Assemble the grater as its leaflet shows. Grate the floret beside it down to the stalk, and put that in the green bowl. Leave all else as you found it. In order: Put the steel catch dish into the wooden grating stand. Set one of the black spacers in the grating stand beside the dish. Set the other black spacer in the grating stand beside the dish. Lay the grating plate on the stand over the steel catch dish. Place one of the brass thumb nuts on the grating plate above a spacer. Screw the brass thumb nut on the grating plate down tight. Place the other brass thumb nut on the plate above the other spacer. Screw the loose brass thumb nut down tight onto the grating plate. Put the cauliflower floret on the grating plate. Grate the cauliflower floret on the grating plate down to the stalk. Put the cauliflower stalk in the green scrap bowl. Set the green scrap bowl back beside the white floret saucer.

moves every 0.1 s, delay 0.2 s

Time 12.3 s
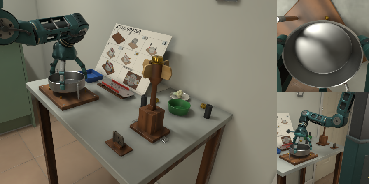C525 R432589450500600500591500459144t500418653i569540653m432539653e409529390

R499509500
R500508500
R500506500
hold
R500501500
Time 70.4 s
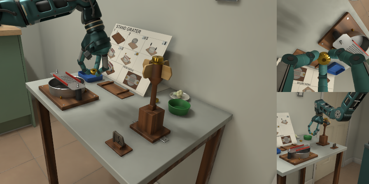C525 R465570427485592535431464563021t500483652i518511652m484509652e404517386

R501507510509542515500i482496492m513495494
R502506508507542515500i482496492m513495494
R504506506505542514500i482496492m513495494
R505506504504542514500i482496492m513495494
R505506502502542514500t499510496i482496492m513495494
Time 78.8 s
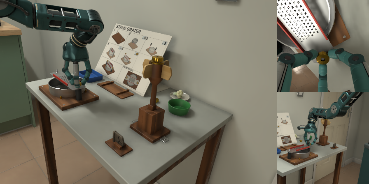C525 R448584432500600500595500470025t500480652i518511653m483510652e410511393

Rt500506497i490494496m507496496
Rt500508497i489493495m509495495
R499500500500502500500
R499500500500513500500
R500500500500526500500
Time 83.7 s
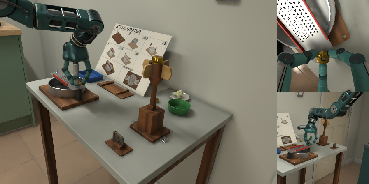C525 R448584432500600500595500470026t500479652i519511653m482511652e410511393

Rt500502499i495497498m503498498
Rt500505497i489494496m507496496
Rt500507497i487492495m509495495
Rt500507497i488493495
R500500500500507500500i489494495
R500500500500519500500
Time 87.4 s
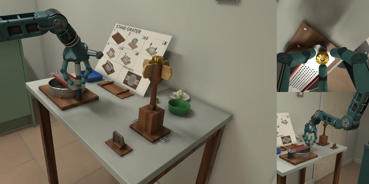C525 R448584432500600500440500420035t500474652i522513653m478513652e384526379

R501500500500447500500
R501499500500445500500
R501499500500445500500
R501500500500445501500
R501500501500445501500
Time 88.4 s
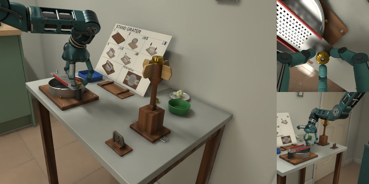C525 R448584432500600500588500452035t500474652i522513652m478513652e408514391

R500499500500497500500t500504500i496498500m504498500
R500500499500500500500
Rt500504500m504498500
Rt500504500i496498500m504498500
Rt500504500i501500500m504498500
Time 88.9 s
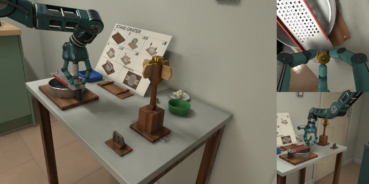C525 R448584432500600500595500470029t500477652i520511652m480512652e410511393

R500500500t500504500m504498500
Rt500500499i499499500m501500500
Rt500503498i493496497m505497497
Rt500506497i491495496m508496496
Rt500506498i493496497m506496497
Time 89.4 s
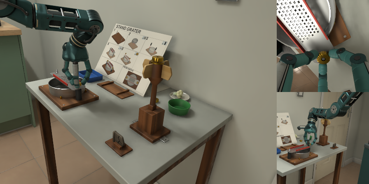C525 R448584432500600500595500470024t500480652i519511652m484509652e410511393

R500500500500507500500t500506498i492495497m507496497
R500500500500519500500t500507497i491495496m509495495
R500500500500533500500
R500500500500545500500m509494495
R500500500500553500500t500507497i490494496
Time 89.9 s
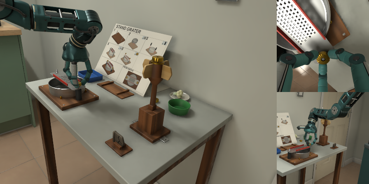C525 R448584432500600500585500448022t500481652i518510652m484509652e407514390

R500499500500555499500t500508497m509494496
R500499500500555499500t500509496i489493495m510493495
R500500499500555500500t500510496i488493494m512492494
R501500499500555500500m512492493
R500500499500555499500i488492494m511492494
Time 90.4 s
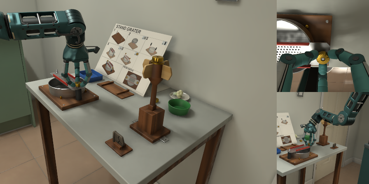C525 R448584432500600499517499401022t500481652i517510652m485509652e395522383

R500500499500548499500t500511495m511492493
R501500499500535499500m511492493
R501500499500521500500i488492494m511492494
R500499499500510500500i488492494m511491494
Ri488492494m511491494
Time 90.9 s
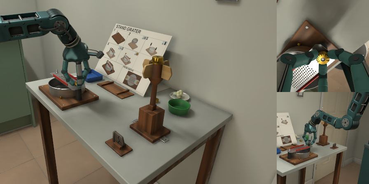C525 R448584432500600500442500419021t500481652i517510652m484509652e384526380

Ri488492494m511491494
Ri488492494m511491494
Rt500505498i494496497m506495497
Rt500501500i499500500m501500500
Rt500499500i501500500m499500500
Rt500499500i501501500m499501500
Rt500498499i502501499m498501499
Rt500498499i502501499m498501499
Rt500496499i503502500m497502499
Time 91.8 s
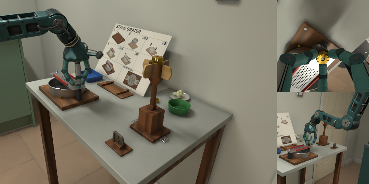C525 R448584432500600500438500422025t500479652i519511652m483510653e384527379

Rt500497500m498501500
Rm497502501
Rt500499501
R500500500500493500500
R500500500500481500500
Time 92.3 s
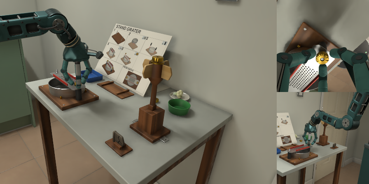C525 R448584432500600500438500422033t500475652i521512652m479512652e384527379

R500500500500466500500
R500501500500454500500
R501500500500448500500
R501500500500446500500
R501499501500445500500
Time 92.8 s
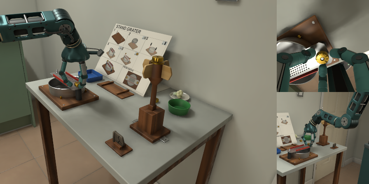C525 R448585432500600499494499400034t500474652i522512652m478513653e390525381

R501500501501444500500
R501499500500445501500
R500500500500445501500
R500499501500452501500
R500500501500464501500
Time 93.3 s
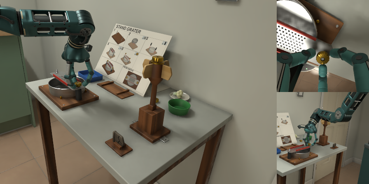C525 R448584432500600500579500438034t500474652i522512652m478513653e405516389

R500499500500479500500
R500500499500491500500
Rt500505500i497498500m504497500
R500500500
Rt500505500i496498500m505497500
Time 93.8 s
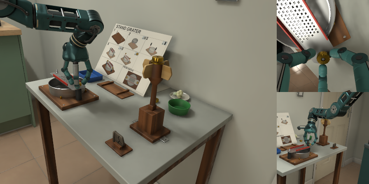C525 R448584432500600500595500470034t500475652i522512652m478513653e410511393

Rt500505500i496498500m505497500
Rt500505500i499499500m505497500
Rt500501499m502499499
Rt500505497i494496497m507496496
Rt500508496i489494495m510494494
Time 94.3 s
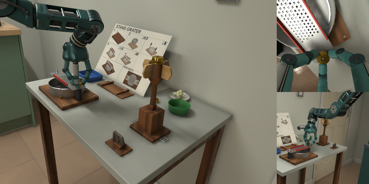C525 R448584432500600500595500470024t500481653i519511653m483510654e410511393

R500500500500507500500
R500500500500519500500t500507497
R500500500500533499500
R500500500500545499500
R500500500500552500500
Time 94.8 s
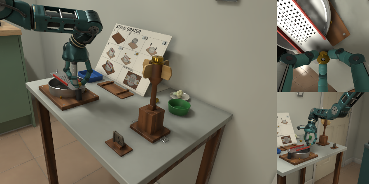C525 R448584432500600500589500454022t500481652i518510652m484509652e409513392

R501500500500555500500
R501500499500555500500t500509496i489494494m511494494
R500500499500555499500t500510496i488493494m512493494
R500500499500555499500t500511495m513493493
R500499499500555499500
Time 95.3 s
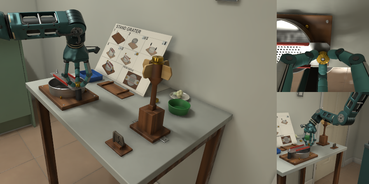C525 R448584432499600499517500401021t500481652i517510652m484509652e396522383

R500499499500548500500i488493494
R500500499500536499500
R501499499500522499500
R500499499
hold
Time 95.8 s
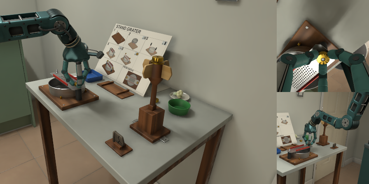C525 R448584432500600500439500421021t500481652i517510652m484509652e384527379

hold
Rt500505498i494496497m507496497
Rt500499500i500500501m501500500
Ri501500500m499500500
Rt500499500i501501500m499501500
Rt500498499i502501499m499501499
Ri503501499m498501499
Rt500496500i503502500m495503500
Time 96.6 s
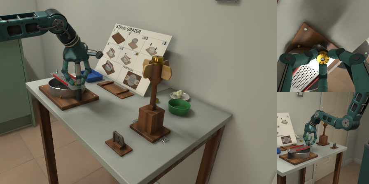C525 R448584432500600500438500422026t500479653i519511652m482510653e384527379

hold
hold
hold
R500500500500493500500t500499500
R500500500500481500500
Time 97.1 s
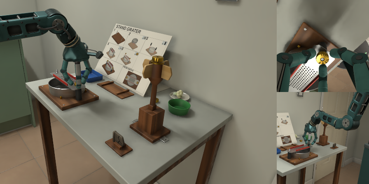C525 R448584432500600500438500422034t500475652i522512652m477513653e384527379

R500500500500467501500
R500500500500455501500
R501500500500448500500
R501500500500445500500
R501500500500445500500
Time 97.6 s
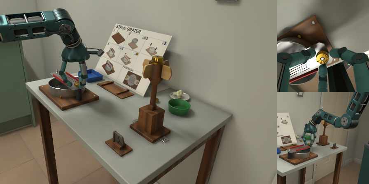C525 R448584432500600499484499401035t500474652i522513652m477513653e388525380

R501499500501445500500
R501500501500445501500
R500500501500445501500
R500499501500452501500
R500499500500464500500
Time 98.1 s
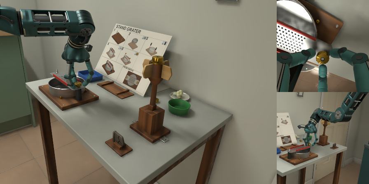C525 R448585432500600500572500431035t500474652i522513652m477513653e402518387

R500499500500479500500
R499500500500491500500
Rt500504501i497498501m505497500
hold
Rt500505500i496498500m505497500
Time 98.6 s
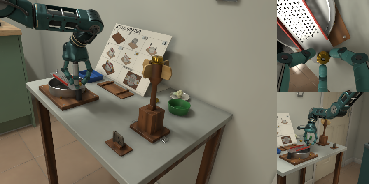C525 R448584432500600500595500470035t500474652i522513652m477513653e410511393

Rt500506500i495497500m505497500
Rt500506500i495497500m505497500
Rt500503500i499500500m501500500
Rt500504497i494496496m506496496
Rt500508495i488493493m512493493
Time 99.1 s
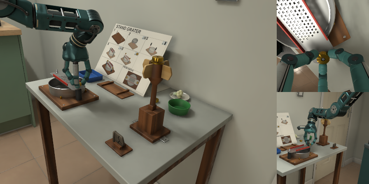C525 R448584432500600500595500470023t500481654i518510654m483510654e410511393

Rt500511494i484491491m515491491
Rm514492492
R500499499500507500500i485492493m514492493
R501499499500519500500
R501499499500533500500
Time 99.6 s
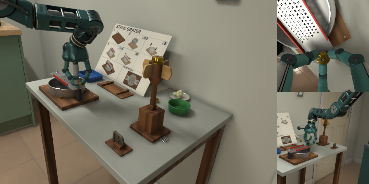C525 R448584432500600500594500467021t500482652i517510652m484509652e410512393

R501500499500545500500
R500500499500553500500
R500499499500555499500
R500499499500556499500
R500500499500556499500
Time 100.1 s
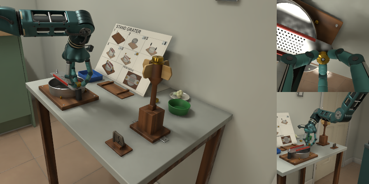C525 R448584432500600499553500415021t500482652i517510653m484509652e402518387

R500500499500556500500
R500499499500556499500
R500499499501548499500
R500499499501536499500
R500499499500522499500
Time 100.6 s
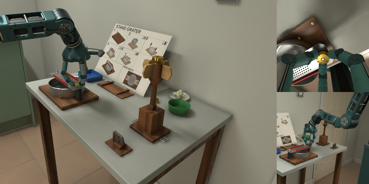C525 R448584432499600500454499411021t500482652i517510653m484509652e386526380

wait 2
R500499499500500500500
hold
Rt500505498i493496497m507496497
Rt500501500i499500500m501500500
Rt500499500i501500500m499500500
Rt500499500i501501500m499501500
R500500499t500498499i502501499m498501499
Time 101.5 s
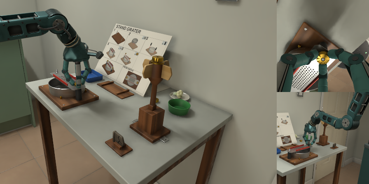C525 R448584432500600500438500422025t500480653i518511653m482510653e384526380

Rt500498499i502501499m498501499
Rt500495500i504502500m496503500
hold
hold
hold
R500500500500493500500
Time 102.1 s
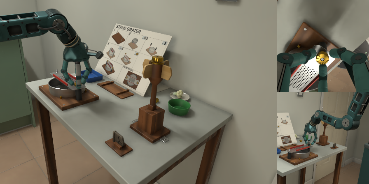C525 R448584432500600500438500422033t500475652i522512653m479512653e384527380

R500500500500481500500
R500500500500467500500
R500500500500455500500
R501500500500448500500
R501499500500445500500
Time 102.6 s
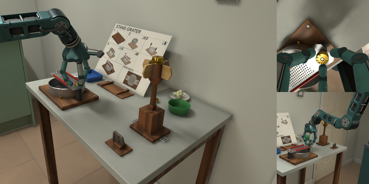C525 R448584432500600500459500409035t500474653i522513653m478513653e386526380

R501499501500444500500
R501500501500445501500
R501500500500445501500
R500500500500445501500
R500499500500452500500
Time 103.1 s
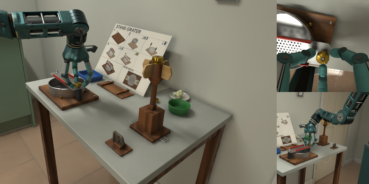C525 R448585432500600499558499418035t500474653i522513653m478513653e402518387

R500499501500465500500
R500500500500479501500
R499500500500491501500
Rt500505500i495497500m505497500
hold
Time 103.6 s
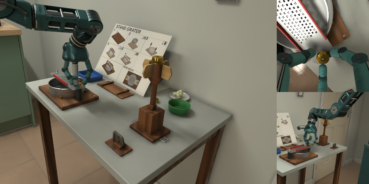C525 R448584432500600500595500468035t500474653i522513653m478513653e410511393

Rt500505500i495497500m505497500
Rt500505500i495497500m505497500
Rt500505500i499500500m505497500
Rt500501500i497498499m502499499
Rt500504498i492495496m507496496
